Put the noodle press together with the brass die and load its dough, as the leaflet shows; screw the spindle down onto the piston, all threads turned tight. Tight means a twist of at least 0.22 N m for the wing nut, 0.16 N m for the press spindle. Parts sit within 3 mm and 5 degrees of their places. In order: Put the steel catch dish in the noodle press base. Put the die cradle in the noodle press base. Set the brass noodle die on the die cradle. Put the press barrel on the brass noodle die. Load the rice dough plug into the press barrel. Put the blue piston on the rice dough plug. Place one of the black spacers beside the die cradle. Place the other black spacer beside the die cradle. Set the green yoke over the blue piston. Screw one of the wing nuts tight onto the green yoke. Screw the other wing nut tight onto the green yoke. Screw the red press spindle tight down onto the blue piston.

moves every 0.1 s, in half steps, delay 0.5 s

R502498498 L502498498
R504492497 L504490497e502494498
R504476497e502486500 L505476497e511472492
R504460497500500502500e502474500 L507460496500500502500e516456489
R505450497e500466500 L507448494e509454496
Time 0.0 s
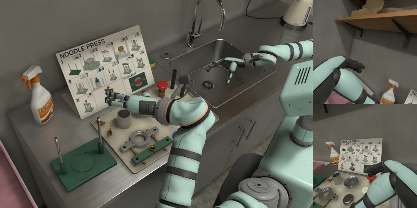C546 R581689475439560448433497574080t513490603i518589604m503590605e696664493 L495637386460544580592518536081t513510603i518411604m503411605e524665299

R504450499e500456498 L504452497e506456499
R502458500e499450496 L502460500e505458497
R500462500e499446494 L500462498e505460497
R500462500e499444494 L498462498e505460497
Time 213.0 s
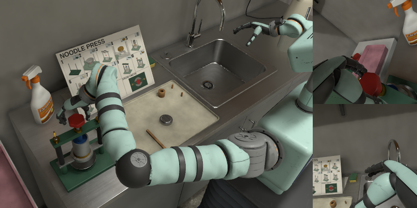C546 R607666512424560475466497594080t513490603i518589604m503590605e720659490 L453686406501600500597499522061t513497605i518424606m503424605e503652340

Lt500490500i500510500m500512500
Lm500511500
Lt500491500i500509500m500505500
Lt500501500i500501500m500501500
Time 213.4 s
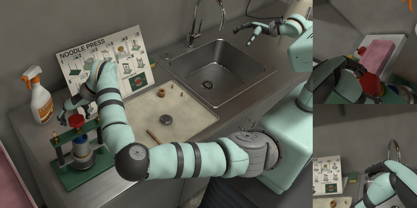C546 R607666512424560475466497594080t513490603i518589604m503590605e720659490 L453686406500600501594500535061t513497605i518424606m503424605e502652344

Lt501486498i500508498m500506498
Lt502473494i499517496m500510497
L504498499500502500500t503465490i499522494m500513496
L504498497500526500500t503466491i499521495
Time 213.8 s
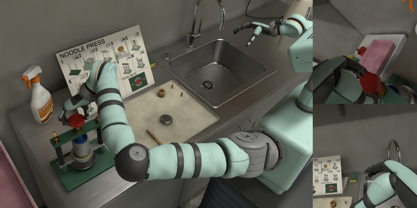C546 R607666512424560475466497594080t513490603i518589604m503590605e720659490 L453686406500600500594500535046t513491605i518433606m503433606e502652344

L502498498500558500500t503465490i499524494m501516496
L504498497500578500500
L504498497500582500500t500465489
L502498500500570500500
L502496502500552500500t495465489
L504496501502532500500
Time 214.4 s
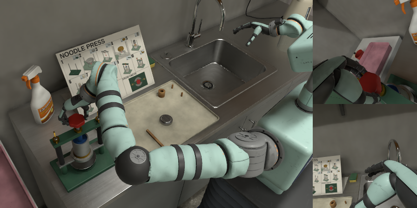C546 R607666512424560475466497594080t513490603i518589604m503590605e720659490 L453686406500600500598500521043t514489605i517434605m502434605e502652342

Lt490465489
Lt488466489i502525493
L504496501t486465489
Lt491467491i501523495m502511497
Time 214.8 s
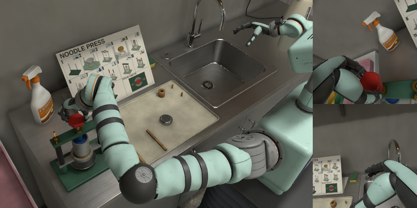C546 R607666511424560475466497594080t513490603i518589604m503590605e720659490 L453686405500600499594500467042t521489605i516434605m502435605e506653332

L504496499500492500500t495486498i499510499m501505499
L504496497500478500500t502500500i499499500m501500500
L502496498500470500500t502501500i499498500m501500500
L502494498500466500500i499500500m500501500
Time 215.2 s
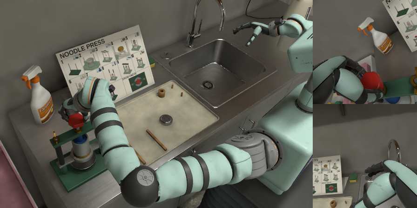C546 R607666512424560475466497594080t513490603i518589604m503590605e720658490 L453686406500600500591500459041t522488604i517435605m502436605e506653330

L502482498500476500500t502500500i499500500m500501500
L504466499500490500500t501503500i499497500m499498500
L511450504498498502500t496509500i500490500m500491500
L518444509499504506500t493505500i501492500m501494500
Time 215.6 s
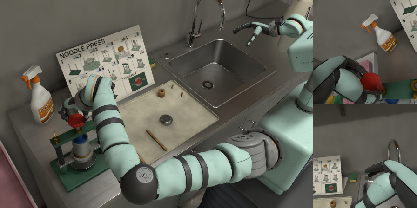C546 R607666512424560475466497594080t513490603i518589604m503590605e720659490 L453686406500600500595500470044t520490605i517433605m502434605e506653331

L535456521499508513500t492504500i502493500m501493500
L554472534498512521500t494501500
L568484543497516525500t496507500i501492500m501492500
L578490549497518527500t498504500i501495500m501497499
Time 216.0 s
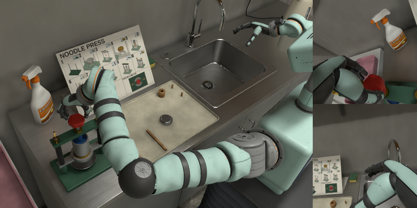C546 R607666512424560475466497594080t513490603i518589604m503590605e720659490 L453681406500600500599500485048t523492605i515431605m502433606e505652334

L578492549497518527500t499506500i500494500m501493500
L575494548497516527500i500498500m500496500
L561496538499514523500t500505500i500498500m500494500
L545496530499510516500
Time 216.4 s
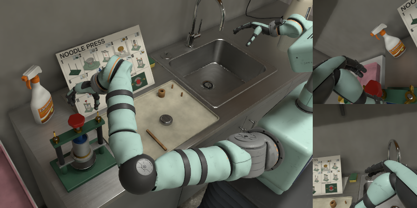C546 R607666512424560475466497594080t513490603i518589604m503590605e720659490 L462673412487599499597512477062t514497605i517422605m503425606e505649335

L532496518498506511500t500502500
L520496510499504506500
L511498506501504504500
hold
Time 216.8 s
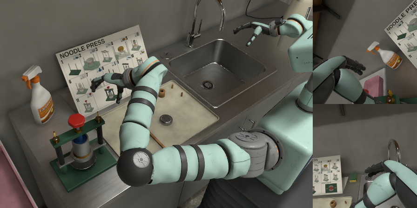C546 R607666512424560475466497594080t513490603i518589604m503590605e720658490 L478672423466594501588532465075t513504605i517415606m503418606e503650340

hold
hold
hold
hold
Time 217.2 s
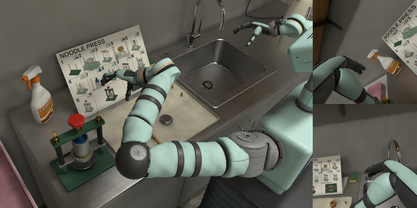C546 R607666512424560475466497594080t513490603i518589604m503590605e720659490 L484671427459591502584539461080t513507604i518414605m503415605e502651345

L501498496
hold
hold
hold
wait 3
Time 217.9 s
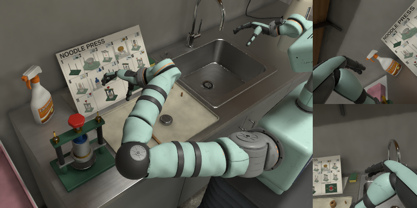C546 R607666512424560475466497594080t513490603i518589604m503590605e720659490 L484671427459591502583539460080t513507604i518415605m503415605e502651345

hold
hold
hold
hold
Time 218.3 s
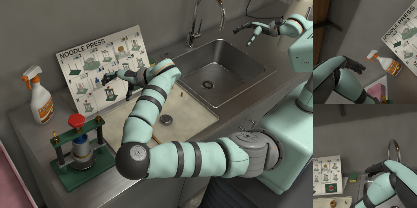C546 R607666512424560475466497594080t513490603i518589604m503590605e720659490 L484671427459591502583539460080t513507604i518415605m503415605e502651345

hold
hold
hold
hold
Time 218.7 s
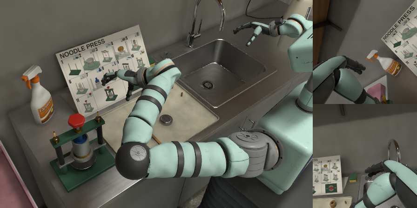C546 R607666512424560475466497594080t513490603i518589604m503590605e720659490 L484671427459591502583539460080t513507604i518415605m503415605e502651345

done
